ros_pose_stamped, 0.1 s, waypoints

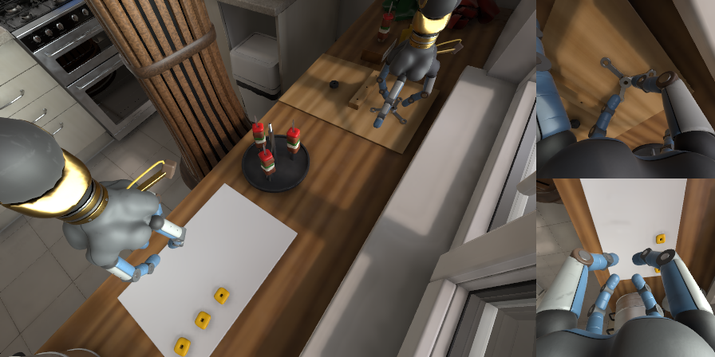R 625 -407 190, 0 0 -100, 73 -68 0, 42, tips 0 -31 179, 30 0 179, 0 31 179, -31 0 179. L 676 368 62, 0 1 -100, 98 19 0, 36, tips 0 28 179, 146 0 157, 0 -28 179, -146 0 157. Camera 904 -294 637, -44 26 -86, 66 74 -11
right_pose: {position: {x: 0.6249, y: -0.4074, z: 0.1901}, orientation: {x: -0.917, y: -0.398, z: 0.000, w: 0.001}}
right_gripper: {position: 0.0416}
right_thumb: {thumb_x: 0.0000, thumb_y: -0.0305, thumb_z: 0.1789}
right_index: {index_x: 0.0303, index_y: -0.0004, index_z: 0.1789}
right_middle: {middle_x: -0.0001, middle_y: 0.0307, middle_z: 0.1791}
right_ring: {ring_x: -0.0308, ring_y: -0.0001, ring_z: 0.1788}
left_pose: {position: {x: 0.6758, y: 0.3677, z: 0.0620}, orientation: {x: -0.636, y: -0.771, z: -0.002, w: 0.002}}
left_gripper: {position: 0.0361}
left_thumb: {thumb_x: 0.0000, thumb_y: 0.0280, thumb_z: 0.1792}
left_index: {index_x: 0.1457, index_y: -0.0001, index_z: 0.1574}
left_middle: {middle_x: 0.0002, middle_y: -0.0277, middle_z: 0.1790}
left_ring: {ring_x: -0.1459, ring_y: 0.0001, ring_z: 0.1573}

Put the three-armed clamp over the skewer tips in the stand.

right_pose: {position: {x: 0.6241, y: -0.4080, z: 0.1894}, orientation: {x: -0.917, y: -0.398, z: 0.001, w: -0.002}}
right_thumb: {thumb_x: 0.0000, thumb_y: -0.0297, thumb_z: 0.1784}
right_index: {index_x: 0.0302, index_y: -0.0004, index_z: 0.1785}
right_middle: {middle_x: -0.0001, middle_y: 0.0297, middle_z: 0.1782}
right_ring: {ring_x: -0.0309, ring_y: -0.0001, ring_z: 0.1788}
left_pose: {position: {x: 0.6755, y: 0.3688, z: 0.0309}, orientation: {x: -0.633, y: -0.774, z: -0.001, w: -0.002}}
left_gripper: {position: 0.0359}
left_thumb: {thumb_x: 0.0000, thumb_y: 0.0279, thumb_z: 0.1792}
left_index: {index_x: 0.1458, index_y: -0.0001, index_z: 0.1573}
left_middle: {middle_x: 0.0002, middle_y: -0.0278, middle_z: 0.1790}
left_ring: {ring_x: -0.1460, ring_y: 0.0001, ring_z: 0.1572}
